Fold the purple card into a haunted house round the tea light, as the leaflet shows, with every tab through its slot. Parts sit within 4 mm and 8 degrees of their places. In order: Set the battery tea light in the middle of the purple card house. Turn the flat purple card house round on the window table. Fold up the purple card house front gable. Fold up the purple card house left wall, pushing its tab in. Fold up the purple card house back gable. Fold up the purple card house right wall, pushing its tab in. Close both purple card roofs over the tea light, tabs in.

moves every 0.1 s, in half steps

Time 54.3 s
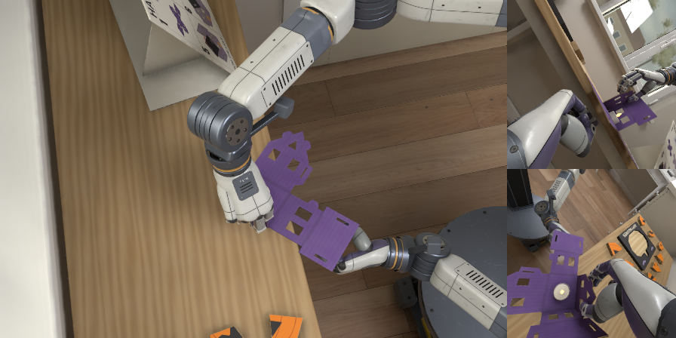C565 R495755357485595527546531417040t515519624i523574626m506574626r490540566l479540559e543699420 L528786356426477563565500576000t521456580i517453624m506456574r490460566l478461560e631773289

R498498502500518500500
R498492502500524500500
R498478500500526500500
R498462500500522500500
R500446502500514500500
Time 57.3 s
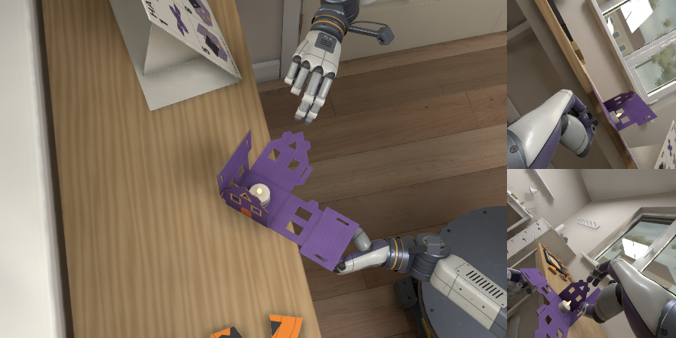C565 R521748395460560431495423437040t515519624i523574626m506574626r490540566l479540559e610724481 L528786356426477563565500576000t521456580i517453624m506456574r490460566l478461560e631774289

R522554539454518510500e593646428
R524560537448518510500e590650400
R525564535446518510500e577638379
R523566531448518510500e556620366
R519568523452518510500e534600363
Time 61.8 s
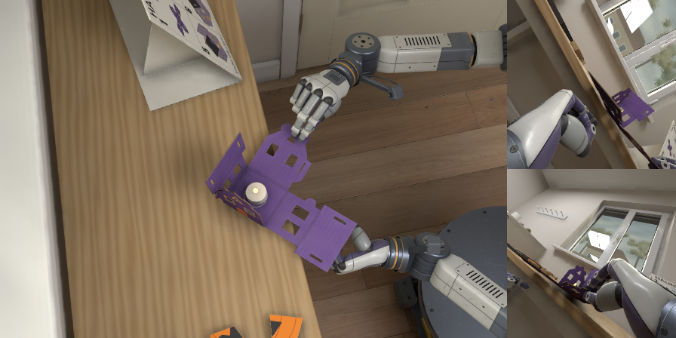C565 R520766393443545431476411462000t515540624i519552625m505550625r490542556l478542551e632767442 L528786356426477563565500576000t521456580i517453624m506456574r490460566l478461560e631774289

R491464486535500477500e473432611
R489466482535500477500t504533483i501483492r500501500e455414618
R487466479535500477500
R487468477535498479500
R487470477533498479500t501534482i495486493m499486492
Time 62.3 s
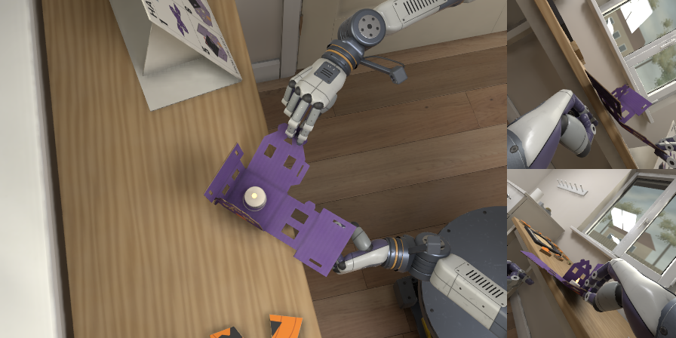C565 R518759389454573449461432438000t517538625i526549625m505549624r490543556l478542551e618743471 L528786356426477563565500576000t521456580i517453624m506456574r490460566l478461560e631774289

R487476479531500479500i494488494m499487492e399350570
R487478481529500481500e417394532
R487480481529500481500e438460499
R485482479531500479500i498485493
R481482475535502477500t501533483m498487493
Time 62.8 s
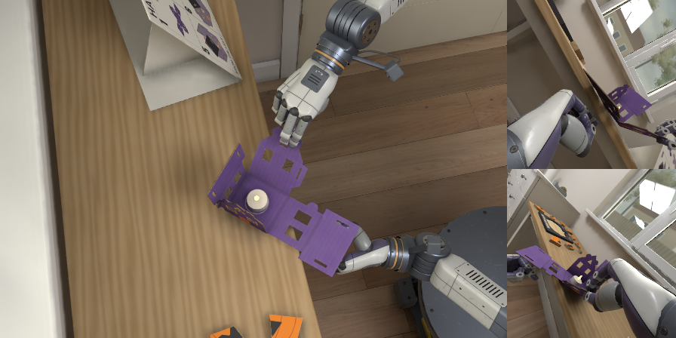C565 R515754385468590470452458423000t517539624i524550625m507550624r490543556l478542551e599723478 L528786356426477563565500576000t521456580i517453624m506456574r490460566l478461560e631774290

R479482471535502477500t499526488i499490496m498491495r500501499
R481484471535500477500t498527488i495493497m498490495
R485488473531500481500t500530485i495492496m499488493
R489492480525500485500i497490495
R492496490514500491500t502532484i497488494m500486492
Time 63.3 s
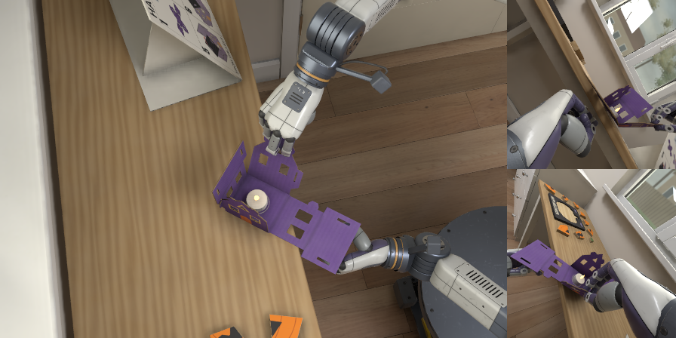C565 R511751379483598495447486416000t515539624i523550625m505551625r490543556l478542551e581728466 L528786356426477563565500576000t521456580i517453624m506456574r490460566l478461560e631774290

R496498496
Rt502533483
Ri497487494
hold
Rt499529486i498490496m497489494
Rt499526488i498492497m497490495
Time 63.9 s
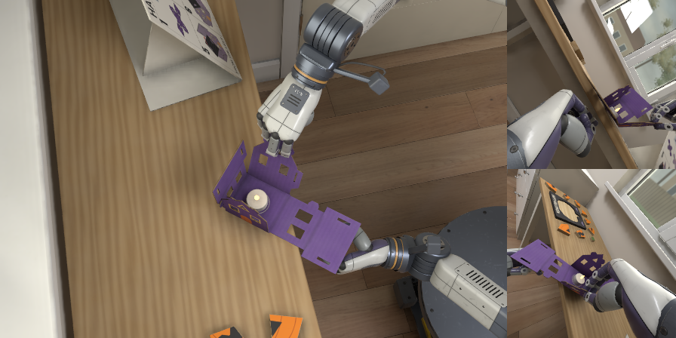C565 R511751379484599496447488416000t515539624i524550625m504551625r490543556l478542551e579728464 L528786356426477563565500576000t521456580i517453624m506456574r490460566l478461560e631774289

hold
R500504500t501528487i497491496m502488493 L502498498
R500508500t502530485i497490495 L502494496
R500512500i497489495m501487493 L502490494
R500512500t501531484 L502488494
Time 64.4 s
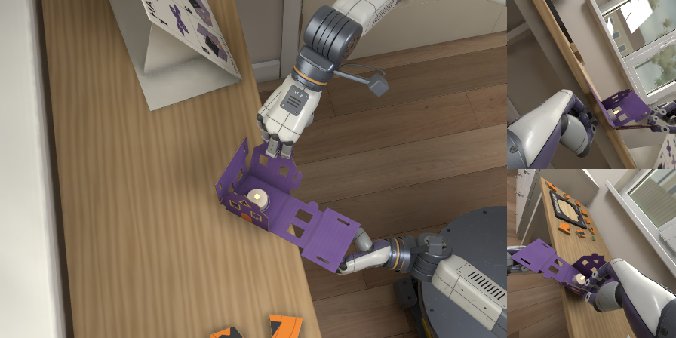C565 R511753379484599496447488416000t515539624i525550625m504551625r490543556l478542551e580729464 L528784355426477563565500576000t521456580i517453624m506456574r490460566l478461560e631774289

R500512500t501532484i496489495 L504490494
R500510500m501486492 L502492494
R500508500t503535482i496488494m502485491
Rt503535481i496487494
R500508498m499487492 L500500500
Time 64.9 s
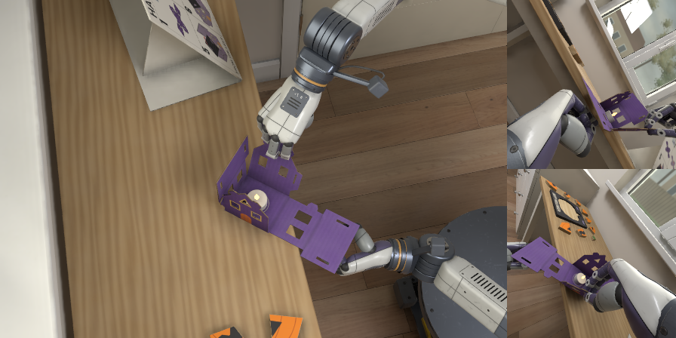C565 R511754379484599495447487416000t514539624i522550625m506550625r490543556l478542551e580729464 L529783354426477563565500576000t521456580i517453624m506456574r490460566l478461560e633774287

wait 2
Ri500485493m500486492
hold
R498502500504500498500 L494498498
R498502496506500496500 L490496494
R494500490510500492500 L488488491500500498500
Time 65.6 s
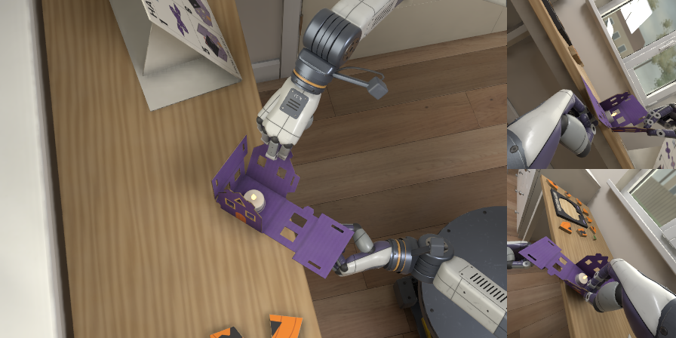C565 R511754379484599497447489416000t515539624i520551625m506550625r490543556l478542551e579729463 L528783354426477563565500576000t521456580i517453624m506456574r490460566l478461560e632774287

R493500488512500491500 L488478491498500496500
R493500486514500491500 L490466496494500494500
R493500488512500491500 L492458498492500492500
R494502492510500492500 L494454504490500490500
Rt501534482 L490456506490500490500e514502507
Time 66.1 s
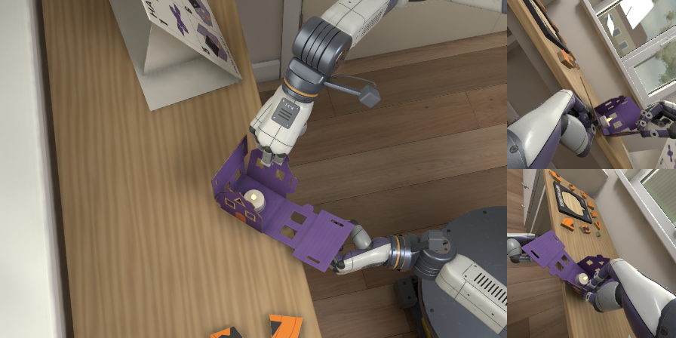C565 R509753376491599506447500415000t515539624i520551625m506550625r490543556l478542551e572729457 L526775353425485564565500576000t521456580i517454624m506456574r490460566l478461560e636774287

R500504500 L486460509492500490500e503500512
L482466511492500492500i500498501
L479472515492500492500
L477476515494500492500i500497501
L475480515494500492500
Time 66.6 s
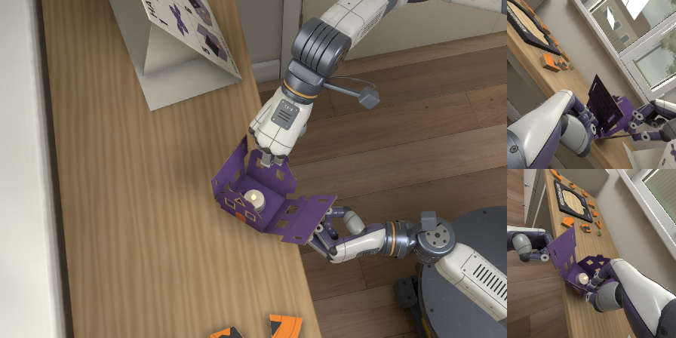C565 R509753376491599507447501415000t515539624i520551625m506550625r490543556l478542551e572729457 L521767356424495565565500576000t521456580i518452625m506456574r490460566l478461560e635774291

L475484513494500494500
L477486513494500494500i499499500
L479490513494500494500
L482494511i499501500
L484498509496500496500i499500500
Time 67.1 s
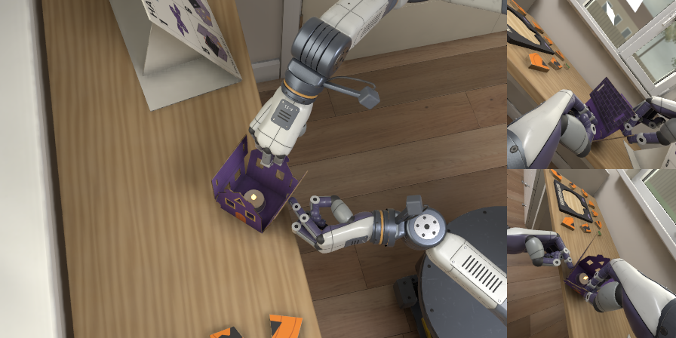C565 R509753376491599507447501415000t515539624i520551625m506550625r490543556l478542551e572729457 L516764359424502565565500576000t521456580i517451625m506456574r490460566l478461560e630773295

L488498507i500501500
L492500504
Rt500534481 L496500502500500498500
hold
hold
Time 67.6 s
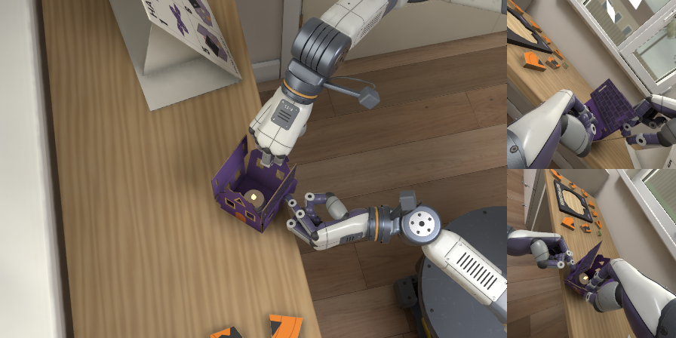C565 R509753376491599507447501415000t514539624i520551625m506550625r490543556l478542551e572729457 L514763360424504565565500576000t521456580i517452624m506456574r490460566l478461560e629773296

Li500499500
hold
R500504500
R500504500502500498500
R498504498504500496500 L498502502i500501500
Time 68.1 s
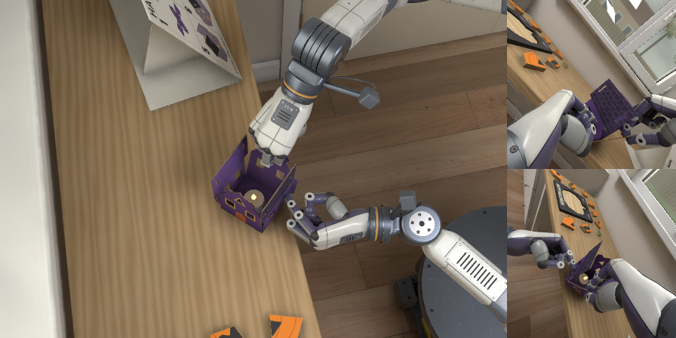C565 R509753376491599507447501415000t514539624i520551625m506550625r490543556l478542551e571729457 L514763360424504565565500576000t521456580i517452624m506456574r490460566l478461560e629773296

R498502496
R496502496506500494500 L496500502
R496502496506500494500 L496500502i500499500e490498492
R496502494506500494500 Le485496487
R496502494506500496500t499534481 Le483496483
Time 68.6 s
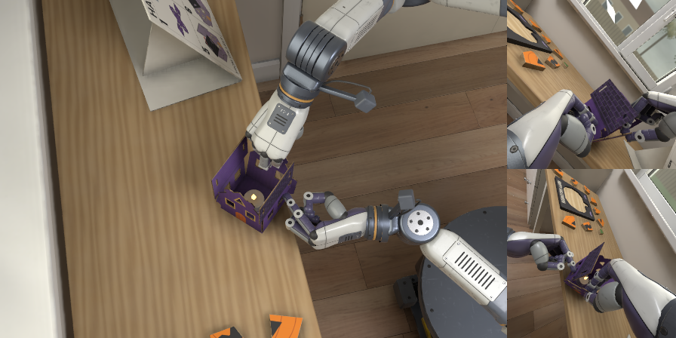C565 R509753375494599511447506416000t514539624i520551625m506550625r490543556l478542551e569728454 L514763361424504565565499576000t521456580i517452624m506456574r490460566l478461560e627773295

R496504494506500494500 L498500502i499497501
R496504494506500494500 Li499496501
R498504496506500494500 Li499497501
R498504496506500496500 L496500500
R498504496506500496500 Li500502499
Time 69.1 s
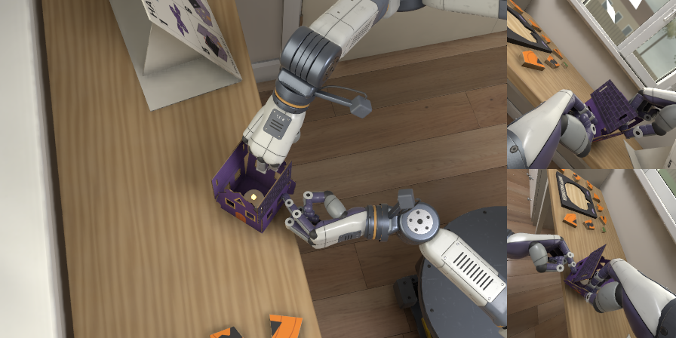C565 R508752374497599516447512416000t514539624i520551625m506550625r490543556l478542551e566728450 L514763361424504565565499576000t521456580i517450625m506456574r490460566l478461560e626772294

Li500502499
Li499498500
R500504500 Li500502499
Li499498501
Li501504499
Li501505498
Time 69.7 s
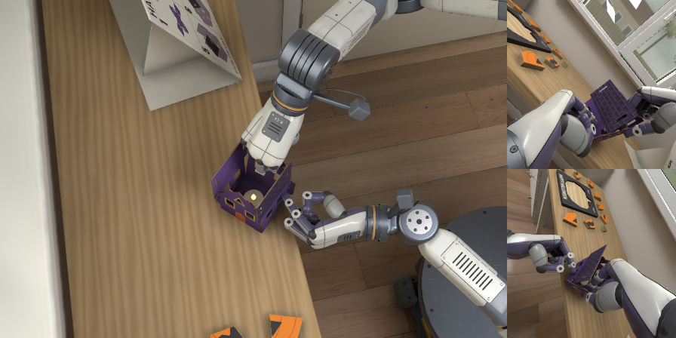C565 R508752374498598517447514416000t514539624i520551625m506550625r490543556l478542551e565728449 L513763361424504565565499576000t521456580i517452624m506456574r490460566l478461560e625772294

Li500503499
R500504498502498496500 Li500503499
R498504496506498494500
R494504492510500492500t498534481 Li500502499
R491504488514500491500 L502500498
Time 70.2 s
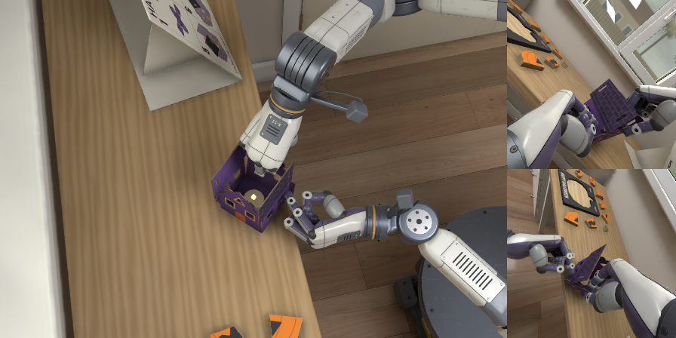C565 R507752373500598521448517416000t514539624i520551625m506550625r490543556l478542551e563727447 L513763361424504565565500576000t521456580i518458622m506456574r490460566l478461560e625772294

R491504484517500487500 Li499497501
R489504483517500487500 Li499495502
R491504488515500489500 Li499495502
R494504490512500493500
R496504494508500494500 Li499497501
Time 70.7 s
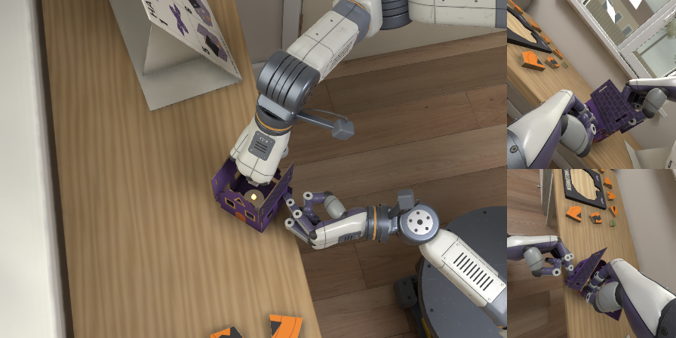C565 R505752370508594532450532420000t514539624i520551625m506550624r490543556l478542551e556724438 L513763361424504565565499576000t521456580i517453624m506456574r490460566l478461560e626772294

Li499497501
Li499497501
Li499497501
hold
Rt497522491i500490496m499492496 L500502500
R500502500t499504499i500498500m500498500 L502502498i500498501
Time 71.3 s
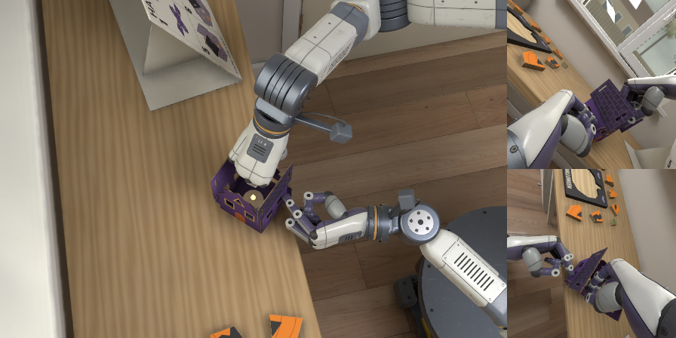C565 R505752370509594533450533420000t513538624i520551625m505550624r490543556l478542551e555724437 L514763361424504565565500576000t521456580i517450625m506456574r490460566l478461560e626772294

R500500500t500498500i500502500m500502500 L508502494
R500498500t500497500i499504500m501504500 L515500489i500503499
R500496500t500494499i499511501m500511500r500499501l500499501 L519500487i500503499
R500494500t501485499i501519500m500517500r500499502 L517500489
R500490500t501488500i502514500m500515500r500498506l501498505 L510500492
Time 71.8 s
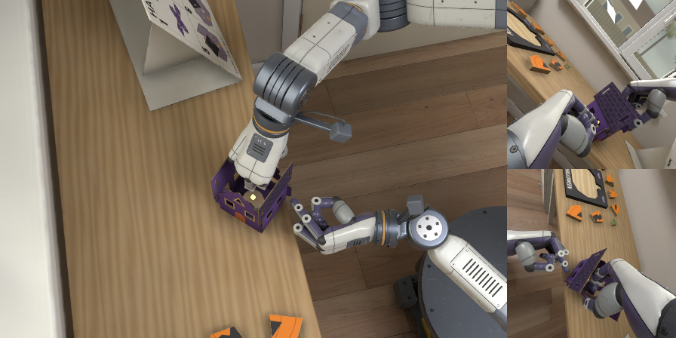C565 R505751370509594534450534420023t514527624i520565625m506564625r490542557l478541552e555724437 L517763358424504565565499576000t521456580i517452625m506456574r490460566l478461560e629773291

R500480500t501493500r500499504l501499504
R500464500i503502500r500498506l501498504
R500448500t500501500m500501501r500499505l501498503
R500442500
R498448498500506500500l500500502
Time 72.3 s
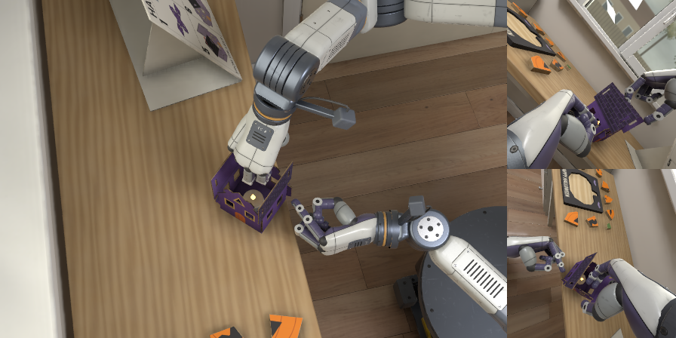C565 R505741370509594534450534420031t515524624i523569625m506570625r490540565l479538558e553720436 L517763358424504565565499576000t521456580i517452625m506456574r490460566l478461560e629773291

R496462498498514502500r500500501
R494478498498526506500
R494492498496538510500l500501501
R492498498496548510500
R490500498493554512500
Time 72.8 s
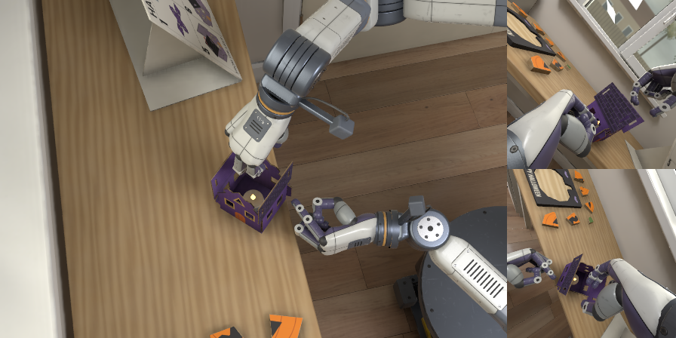C565 R503737369512595527427527438031t515524624i523569625m506570626r490540566l479539559e552719435 L517763358424504565565499576000t521456580i517452625m506456574r490460566l478461560e629773291

R490500496493554512500
R492502496493554512500
R492502496495554512500
R492502496495556512500
R492500496495556512500
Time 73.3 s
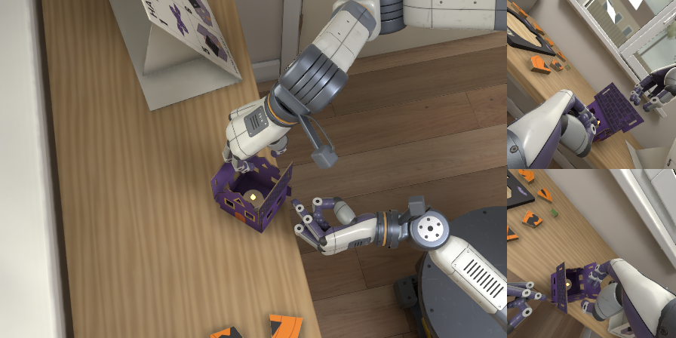C565 R501737367513598516404516478031t515524624i523569625m506570626r490540566l479539559e552721433 L517763358424504565565499576000t521456580i517452625m506456574r490460566l478461560e629773291

R492500496493556512500
R492500494493554512500
R492500496493554512500
R492500496495554512500e489492478
R492502496495554512500e485474485
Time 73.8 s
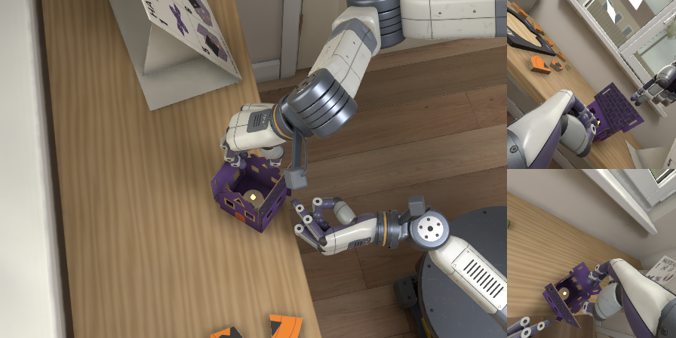C565 R499737366507600505403506525031t515524624i523569625m506570626r490540566l479539559e551723427 L517763358424504565565499576000t521456580i517452625m506456574r490460566l478461560e629773291

R492500496495554512500e483466487
R494500496496550510500e482458491
R496500496496540508500e484452497
R496500500496526506500e488456503
R498500500498514502500
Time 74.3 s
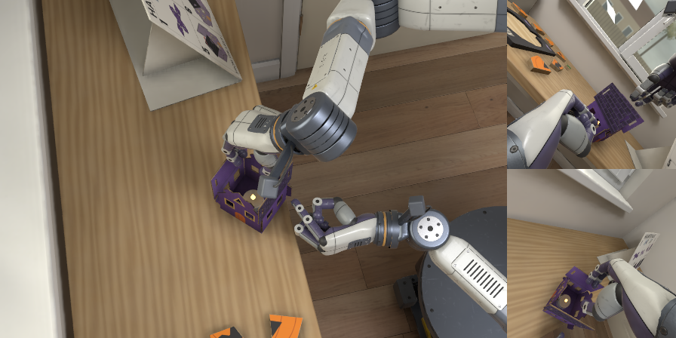C565 R498737365501600500417501556031t515524624i523569625m506570626r490540566l479539559e547713425 L517763358424504565565499576000t521456580i517452625m506456574r490460566l478461560e629773291

Re496484502
hold
hold
hold
Rt500497501i500504501m500498499
Rt500488502i498515502m499486489
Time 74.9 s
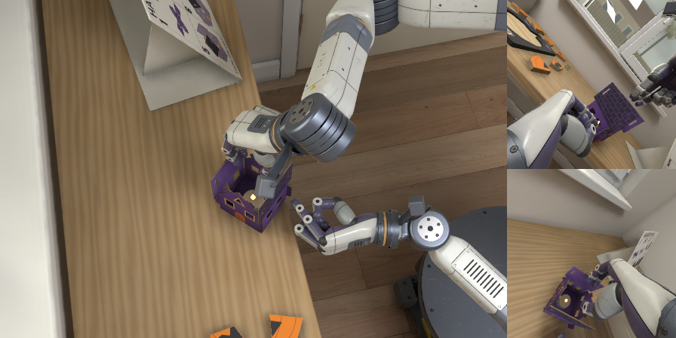C565 R498737365501600500418501557033t514522625i523572626m506568625r490540566l479539559e547711426 L517763358424504565565499576000t521456580i517452625m506456574r490460566l478461560e629773291

Rt500476501i496526501m499475471
Rt501472499i494526499m500478459
Rt501476497i494521496m501489463
Rm501497482
Rm501499494
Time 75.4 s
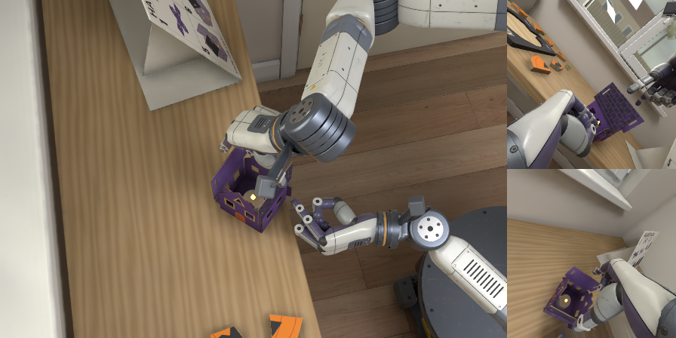C565 R498737365501600500418501557068t515489623i516602625m506543578r490540566l479539559e547711426 L517763358424504565565499576000t521456580i517452625m506456574r490460566l478461560e629773291

Rm500501496
hold
hold
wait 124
R500506500e500496504
R500516498500498502500e500492506
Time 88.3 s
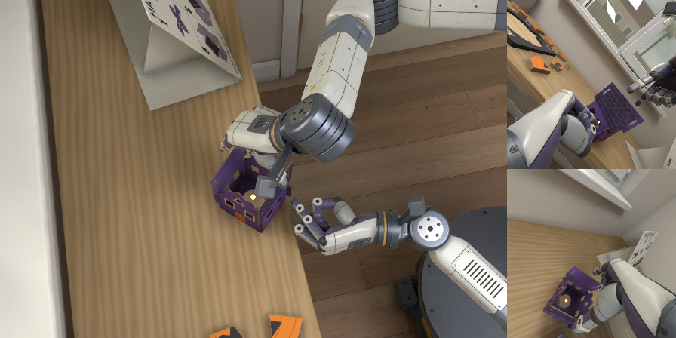C565 R498737365501600500417501557070t515488623i516602625m506544574r490540566l479539559e547710426 L517763358424504565565499576000t521456580i517452625m506456574r490460566l478461560e629773291

R500528498e501492512
R500540500500498500500e501492512
R500538502e502494510
R500530500e502496508
R500516498e500496502
